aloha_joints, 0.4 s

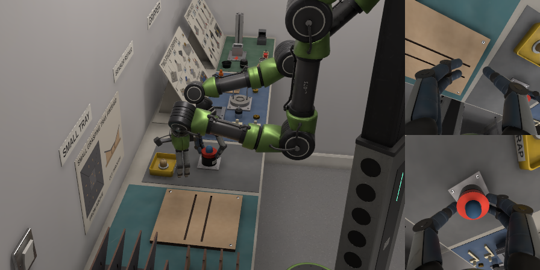R joints -40 37 39 20 -107 34, 467 139 54, 5 0 -100, 99 11 5, 47, tips 0 -33 145, 12 32 146, -12 31 146. L joints 29 -6 109 34 -89 114, 419 350 117, -5 4 -100, 75 -65 -7, 37, tips 0 28 146, 12 -26 146, -12 -27 147. Torso joints 792. Base. Camera -560 1462 1170, 53 -66 -53, -78 -62 0
[0.510, -0.111, 1.908, 0.589, -1.556, 1.983, 0.30, 0.000, 0.028, 0.146, 0.012, -0.026, 0.146, -0.012, -0.027, 0.147, -0.691, 0.640, 0.676, 0.349, -1.862, 0.592, 0.37, 0.000, -0.033, 0.145, 0.012, 0.032, 0.146, -0.012, 0.031, 0.146, 0.792, 0.000, 0.000, 0.000]

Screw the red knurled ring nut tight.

[0.511, -0.111, 1.907, 0.589, -1.556, 1.983, 0.30, 0.000, 0.028, 0.146, 0.012, -0.026, 0.146, -0.012, -0.027, 0.147, -0.649, 0.522, 0.883, 0.584, -1.697, 1.106, 0.26, 0.000, -0.005, 0.136, 0.012, 0.008, 0.140, -0.012, 0.009, 0.140, 0.792, 0.000, 0.000, 0.000]
